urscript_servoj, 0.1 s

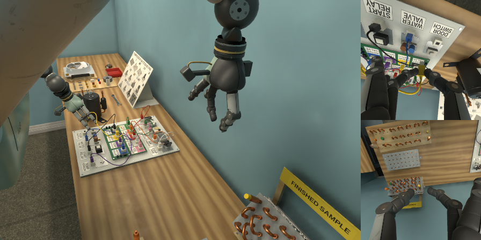R joints 140 20 -127 93 -73 45 65, 538 -145 523, 0 0 -100, 0 100 0, 27, tips 0 -23 145, 23 103 129, 0 21 147, -23 103 129. L joints 87 124 -126 113 -27 -10 -6, 249 611 141, 41 10 -90, -26 96 -2, 9, tips 0 15 143, 23 -85 142, 0 -12 145, -23 -77 146. Torso joints 928. Base. Camera 268 -537 807, 34 78 -53, 92 -38 5
servoj([2.4499, 0.3475, -2.2091, 1.6304, -1.2663, 0.7940, 1.1354]) # right
rq_move(201) # right
set_thumb([0.000, -0.023, 0.145]) # right
set_index([0.023, 0.103, 0.129]) # right
set_middle([0.000, 0.021, 0.147]) # right
set_ring([-0.023, 0.103, 0.129]) # right
servoj([1.5233, 2.1631, -2.2077, 1.9714, -0.4764, -0.1821, -0.0961]) # left
rq_move(237) # left
set_thumb([0.000, 0.015, 0.143]) # left
set_index([0.023, -0.085, 0.142]) # left
set_middle([0.000, -0.012, 0.145]) # left
set_ring([-0.023, -0.077, 0.146]) # left
set_torso([0.928])
set_base([0.000, 0.000, 0.0000])

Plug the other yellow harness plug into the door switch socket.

servoj([2.4520, 0.3418, -2.2109, 1.6219, -1.2697, 0.8002, 1.1297]) # right
set_thumb([0.000, -0.023, 0.144]) # right
set_index([0.023, 0.102, 0.129]) # right
set_ring([-0.023, 0.102, 0.129]) # right
servoj([1.5634, 2.2621, -2.3694, 1.8580, -0.1933, 0.0410, -0.4005]) # left
rq_move(255) # left
set_thumb([0.000, -0.020, 0.120]) # left
set_index([0.023, -0.088, 0.141]) # left
set_middle([0.000, 0.036, 0.104]) # left
set_ring([-0.023, -0.077, 0.145]) # left
set_torso([0.925])
set_base([0.000, 0.000, -0.0002])
